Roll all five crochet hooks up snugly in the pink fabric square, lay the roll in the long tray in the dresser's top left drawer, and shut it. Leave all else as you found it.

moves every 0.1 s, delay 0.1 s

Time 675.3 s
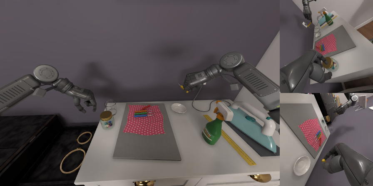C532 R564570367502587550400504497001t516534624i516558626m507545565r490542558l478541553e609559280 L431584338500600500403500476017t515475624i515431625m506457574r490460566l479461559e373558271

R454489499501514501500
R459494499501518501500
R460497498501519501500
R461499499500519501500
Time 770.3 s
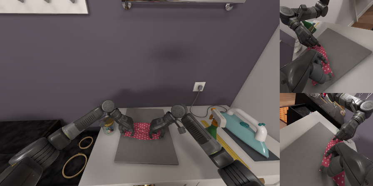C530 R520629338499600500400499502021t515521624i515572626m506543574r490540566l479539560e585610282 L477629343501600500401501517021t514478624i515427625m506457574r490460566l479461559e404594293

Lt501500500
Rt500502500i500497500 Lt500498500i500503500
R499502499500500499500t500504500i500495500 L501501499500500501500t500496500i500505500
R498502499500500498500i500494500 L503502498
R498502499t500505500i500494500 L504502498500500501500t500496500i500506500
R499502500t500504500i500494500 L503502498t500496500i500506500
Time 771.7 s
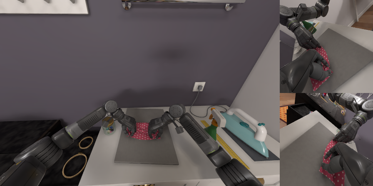C530 R518629339500600500400500502006t515532625i515563626m506543574r490540566l479539560e583610283 L481629343501600500401501516001t515467624i516444626m506457574r490460566l479461559e406594295

Rt500503499i500498499 L503503497t500496500i501506499
R498504499t500508497i501492498m500500499r500500499l500500499 L503503497t500495500i501505499
Rt501514495i502487496m500500497r500500497l500500497 Lt500498500
Rt501517495i502486496l501500497 Lt501493498
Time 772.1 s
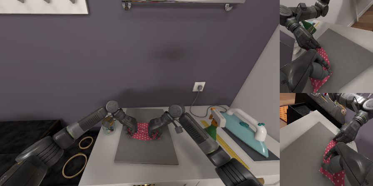C530 R518629339501600500400501502001t515534624i516558624m506543573r490540566l479539559e583610284 L482629342500600500401500516000t514467625i517450625m506457574r490460566l479461559e407594295

R499502499500500500500m500500497r500500497 Lt501486496i501508497m500500499r500500499l500500499
Rm500500497r500500497l501501497 Lt502481494i502514494m500500497r500500497l500500497
Rm500500497r500500497 Lt502481494l501500497
Rt501511496m500500497r500500497l500500498 Li502515494m500500497r500500497
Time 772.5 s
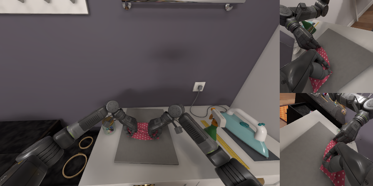C530 R518630338501600500400501502000t515539623i517553624m506543569r490540562l479540555e583610283 L482629342500600500401500516000t515465625i518451625m506457572r490460564l479461557e407594295

Rm500500497r500500497l500500498 Lm500500497r500500497l501499498
Rm500500497l500500498 Lm500500497l500500498
Rm500500497r500501498l500501498 Lt502480494m500500497r500500497l500500498
R500500500m500500497 L501501499i501515494m500500497l500500498
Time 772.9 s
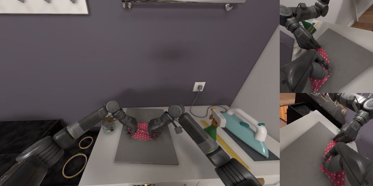C530 R518630338501600500400501502000t515539623i517554624m507544566r491540558l479540553e583610283 L483629342500600500401500516000t515465625i519452625m506457568r490460560l479460555e407594295

R500492502500503500500m500501498r499501499l500501499 L501494501m500500497r500499497l500499498e500494503
R500482504500506500500r499501499l500501499 L501485504500499500500m500500497l500499498
R500475508500509500500m500501499 L501478508500497500500i503516493m500499498
R499476511500512500500r500501499 L501477510500497500500m500499498r499499499l500499499
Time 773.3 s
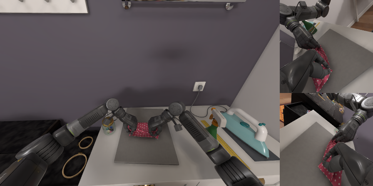C530 R518625340501600500400501508000t515540623i517554624m507545563r490541557l478541551e583608284 L483625343500600500401500515000t513464625i517451625m506457564r491459557l479459552e407592296

R499479516500514500500r500501499 L501481514500496500500m500499499l500499499
R500483521500514500500r500502499 L502484517500495500500m500499499r499499499
R500487524500512500500 L501488520500495500500r500499499
R500491525501510500500 L501490521501495500500
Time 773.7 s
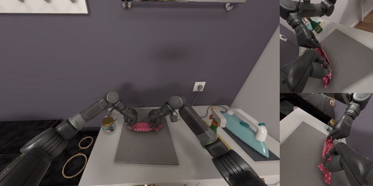C530 R518618346501600499403501525000t515540623i517554624m507545563r490542556l478541551e581604288 L483619349500600499400500510000t513464625i517450625m506455563r490458557l478458551e410587299

R500494525501507500500 L501494522501496500500r500499499
R501497525501505500500 L500497522500496500500
R501500526 L500501522500496500500
R501503526500500500500 L501504522501496500500
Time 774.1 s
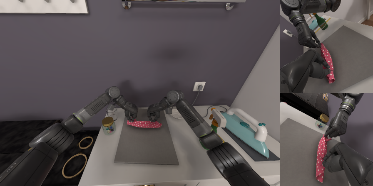C530 R518615359501600500407501537000t515540623i517554624m507545563r490543556l478541551e577599292 L483616360500600499400500503000t513464625i517450625m506455563r490457556l478458551e416584302

R500506525500498500500 L501507521501496500500
R500510523501497500500 L500509518501497500500
R500513519501496500500 L500511515501498500500
R501513515501496500500 L500512512500498500500
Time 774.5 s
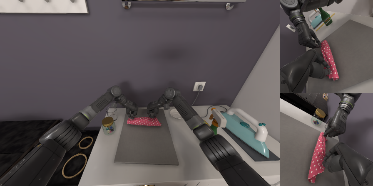C530 R518619370501600499406501534000t515540623i517554624m507545563r490543556l478541551e570593297 L484620369500600500400500498000t513464625i517450625m506455563r490457556l478458551e423582305

R501512510501497500500 L501512508
R500511506501498500500i501491497 L501510505
R500511504500498500500 L500510504
R500510504500498500500 L500510503
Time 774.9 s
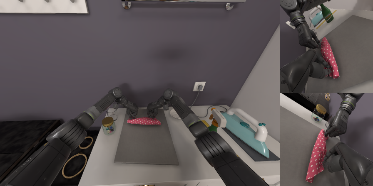C530 R518625375501600500404501530000t515540623i517553624m507545563r490543556l478541551e565591299 L484625373500600499400500496000t513464625i517450625m506455563r490457556l478458551e428582306

R500506502t501511496 L499507502
hold
L500505497500500501500
hold
